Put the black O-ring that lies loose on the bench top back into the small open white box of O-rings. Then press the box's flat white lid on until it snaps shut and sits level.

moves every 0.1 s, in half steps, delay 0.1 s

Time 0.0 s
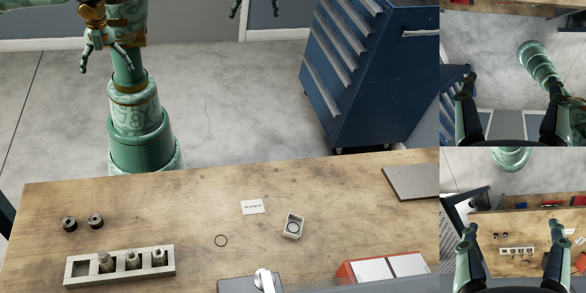C548 R446610400500600501599500514083t500451596i500549597e383574407 L523591428500600500401500485083t500550596i500451597e541565486

R497498502 L497498502
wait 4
L498498504
hold
hold
hold
L496500498t500499500i500501500
L491506473492500498500t500491499i500511497
L485512444484498495500t500488496i500512496e495482466
L479518422479498496500t500489494i500512493e491480448
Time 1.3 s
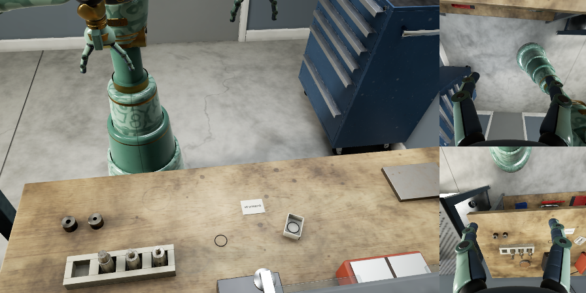C548 R446610400500600501599500514083t500451596i500549597e383574407 L522592421501600495401500485070t500541596i500460595e540562483

L475522411479498496500t500491492i500512490e488480438
L474522405479498496500t500487491i500511491e482478432
L474524405479498496500i500510494
L475522406477498497500t500492496i500503498
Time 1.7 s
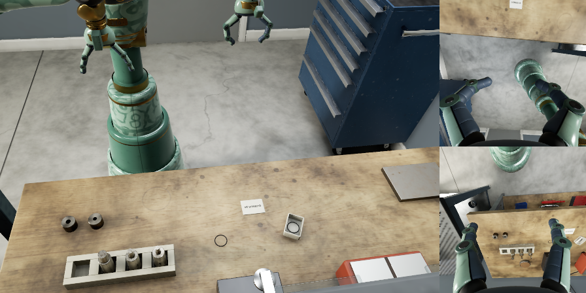C548 R446610400500600501599500514083t500451596i500549597e383574407 L517598401504598480401501483041t500527586i500474585e537558469

L475522406477500497500
L476522405479500496500t500498500i500502500
L476524405479498496500i500502500
L475522406477498497500
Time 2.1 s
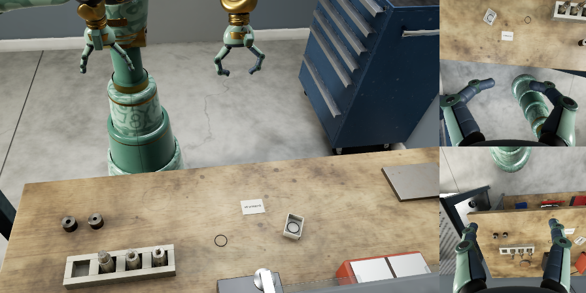C548 R446610400500600501599500514083t500451596i500549597e383574407 L513603380507594465402501482036t500523585i500477585e530557455

L475522406477498497500e453506430
L475522406479498496500
L476522408479498496500
L476522413479498496500
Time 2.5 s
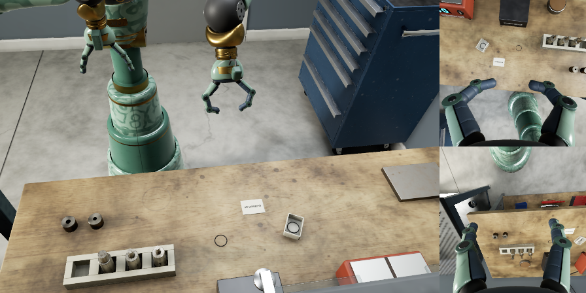C548 R446610400500600501599500514083t500451596i500549597e383574407 L508607361510588453402501481035t500523585i500477585e523558444

L478520421479498496500
L480516433480500497500
L484512447483500498500
L488508463487500498500
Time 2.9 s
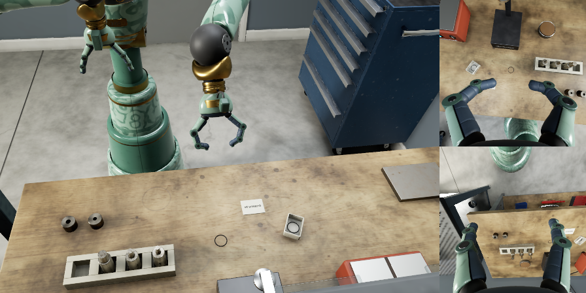C548 R446610400500600501599500514083t500451596i500549597e383574407 L504612343512579440402500480035t500523585i500477585e510566431

L493504476490500499500
L497502490
hold
hold
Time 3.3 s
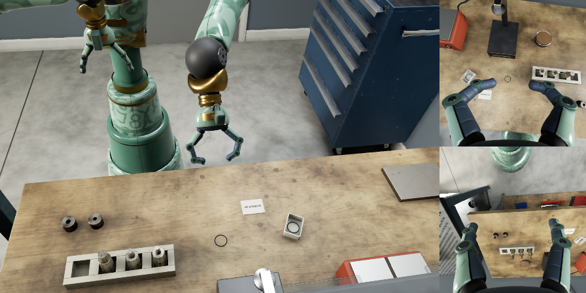C548 R446610400500600501599500514083t500451596i500549597e383574407 L504613339512577437402500480035t500523585i500477585e507568429

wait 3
L497496506
L498494508
hold
hold
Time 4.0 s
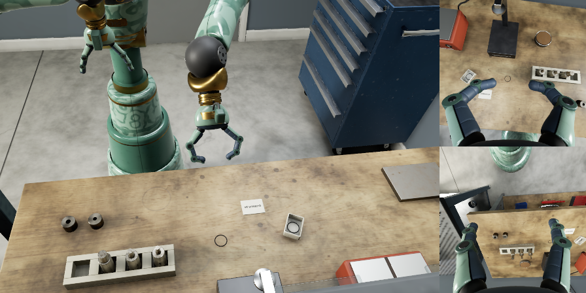C548 R446610400500600501599500514083t500451596i500549597e383574407 L504613340513577437402500480035t500523585i500477585e508568429

hold
R499500503 L496500505
R499508503e503518498 L496508505e494512494
R499518503e503538498 L498518504e497530495
R499530503e503552498 L498530504e500544496
R499540503e503556498 L500540504e500552496
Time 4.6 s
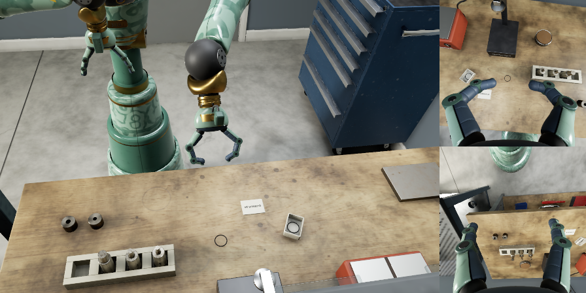C548 R446613400500600501599500514083t500450596i500549597e384581407 L503616340512577437402500480035t500523585i500477585e508573429

R499550503e503562498 L498548504e500558496
R497546502e503560498 L498546504e499556494
R497538502e502550496 L498540505e500548496
R498542504e502552496 L498540505e500550496
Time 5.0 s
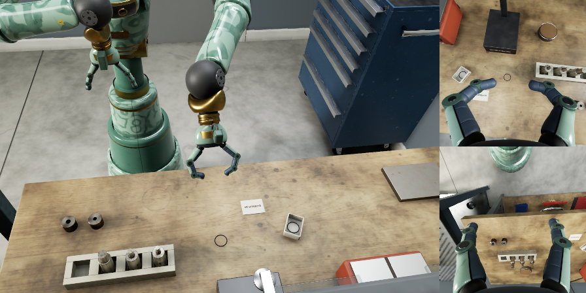C548 R446623399500600501599500514083t500450596i500549597e384593407 L503626340512577437402500480035t500523585i500477585e510583429

R499544503e503556498 L498542504e499554494
R499536503e503548498 L498536504e497546495
R499528503e502538496 L498528504e497538495
R498536504e502546496 L498536504e499546494
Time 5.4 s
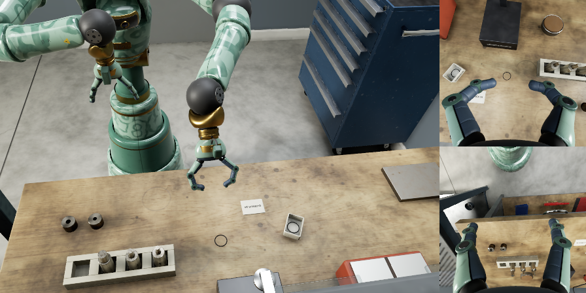C548 R446631400500600501599500514083t500450596i500549597e385603406 L503634340513577437402500480035t500523585i500477585e511592429

R498542501e502552496 L498542504e499552494
R498544501e502552496 L499542503e500552496
R499540503e502550496 L500540504e500550496
R498538504e502548496 L498538505e500548496
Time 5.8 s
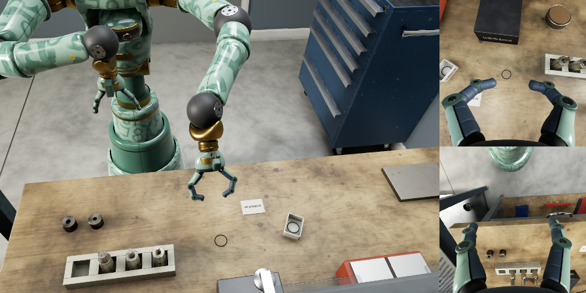C548 R446641400500600501599500514083t500450596i500549597e385614405 L504644340513577437402500480035t500523585i500477585e512602429

R498536504e502546496 L498534504e500546496
R498536501e502548496 L498534504e499546494
R498536501e502548496 L498536504e500546496
R499536503e502546496 L498536504e502548495
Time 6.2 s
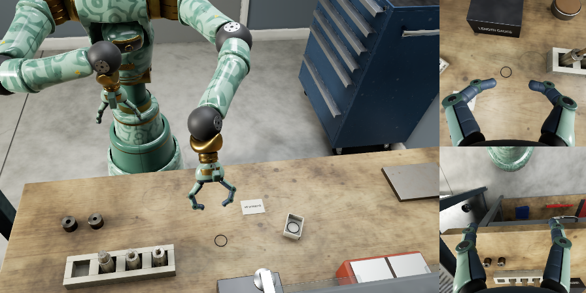C548 R446648400500600501599500514083t500450596i500549597e385621405 L503651340513577437402500480035t500523585i500477585e513609429

R499532503e504546495 L498530504e502548495
R499522503e506540494 L498522504e502542495
R498510504e503526498 Le502528495
hold
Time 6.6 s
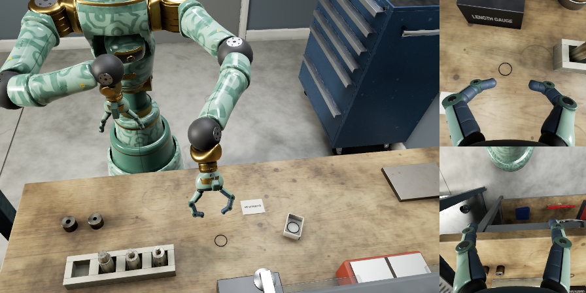C548 R446655400500600501599500514083t500450596i500549597e386631404 L503658340513577437402500480035t500523585i500477585e514618428

hold
hold
hold
L499502503
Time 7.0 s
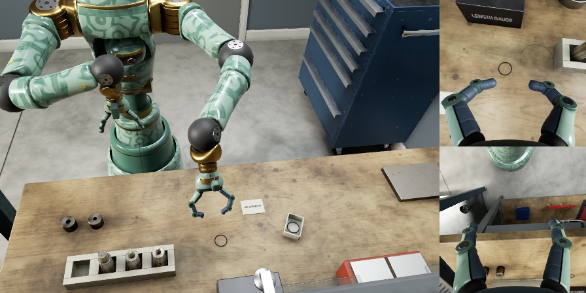C548 R446655400500600501599500514083t500450596i500549597e386632404 L503658340513577437402500480035t500523585i500477585e515620428

L504514495496498498500
L509528488494498497500
L513540483492498498500
L514544480490498499500
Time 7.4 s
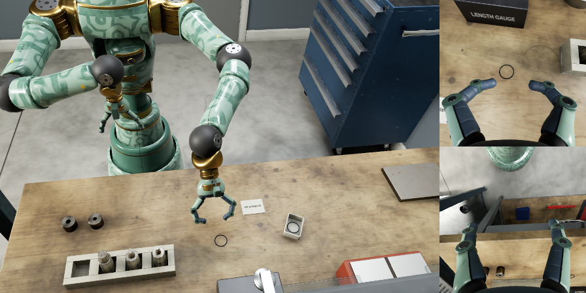C548 R446655400500600501599500514083t500450596i500549597e386632404 L506663337514574434402500479035t500523585i500477585e513623427

L513538483492498498500
L509528488492498498500
L505520493495498498500
L502510496496498498500
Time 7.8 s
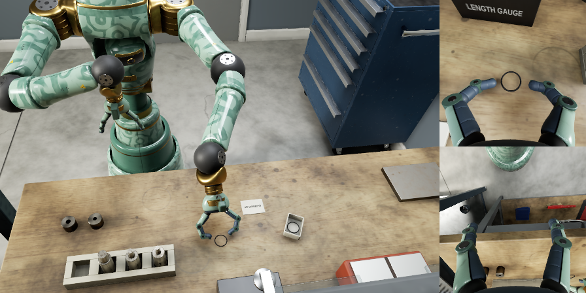C548 R446655400500600501599500514083t500450596i500549597e386632404 L508670333516570431403500477035t500523585i500477585e510628426

L500504500497500499500
hold
hold
hold
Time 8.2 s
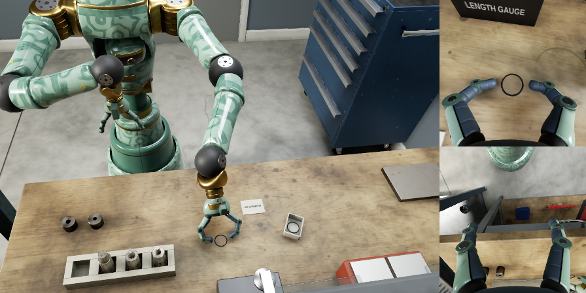C548 R446655400500600501599500514083t500450596i500549597e386632404 L508671333516569430403500477035t500523585i500477585e509628425

L498504505
L498512505t500496500i500505500
hold
L498502505i500505500
Lt500498500i500505500
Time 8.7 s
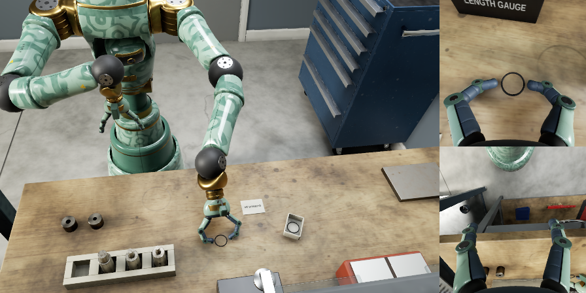C548 R446655400500600501599500514083t500450596i500549597e386632404 L508672333516569430403500477029t500520585i500480585e509629425

Lt500498500
Lt500498500
Lt500497500
Lt500499499i500504498
Lt500497498i500507497
hold
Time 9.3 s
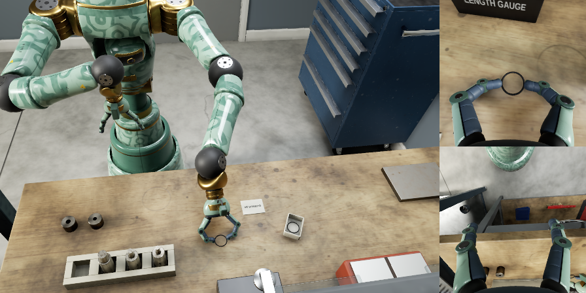C548 R446655400500600501599500514083t500450596i500549597e386632404 L509672333516569430403500477023t500518584i500484584e509629425

Li500507498
L498498504
L498496504
L498494504t500496499
L498490505t500497499i500504498
L498486505i500504499
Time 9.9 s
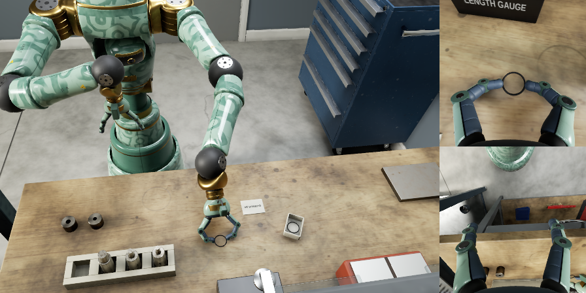C548 R446655400500600501599500514083t500450596i500549597e386632404 L509672333516569430403500477023t500519584i500485585e509629425

L498482504t500498499
L498476504
L498472504
hold
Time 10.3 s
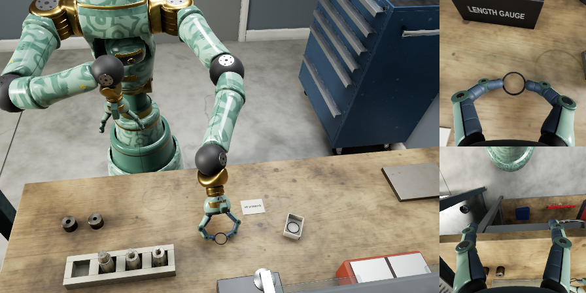C548 R446655400500600501599500514083t500450596i500549597e386632404 L509668333516569430403500477023t500519584i500485585e510626426

L498492504
hold
hold
L521488509499498498500
L546478516499494498500
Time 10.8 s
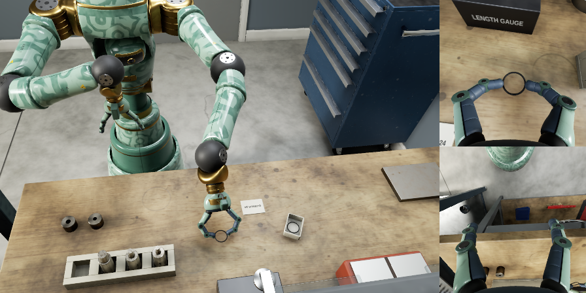C548 R446655400500600501599500514083t500450596i500549597e386632404 L509666333517569430403500477023t500519584i500485585e511626426

L571476520500492500500
L586480522500492500500
L593486526498492501500
L593494526497494499500
